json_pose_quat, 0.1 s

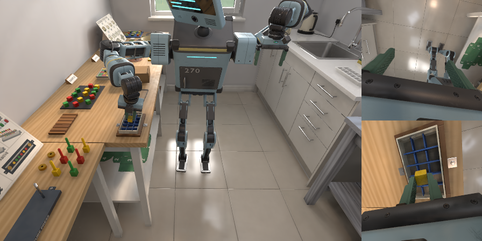R 514 -352 69, -21 -21 -95, -7 98 -20, 24. L 332 320 299, 0 0 -100, 0 -100 0, 110. Base. Camera 1331 -52 675, -80 -5 -60, -6 100 1
{"right": {"position": [0.514, -0.352, 0.069], "rotation": [0.108, 0.026, -0.988, 0.105], "gripper": 0.024}, "left": {"position": [0.332, 0.320, 0.299], "rotation": [0.000, -1.000, 0.000, 0.000], "gripper": 0.110}, "base": [0.000, 0.000, 0.000]}

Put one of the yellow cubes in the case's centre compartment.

{"right": {"position": [0.518, -0.352, 0.059], "rotation": [0.109, 0.026, -0.988, 0.104], "gripper": 0.022}}
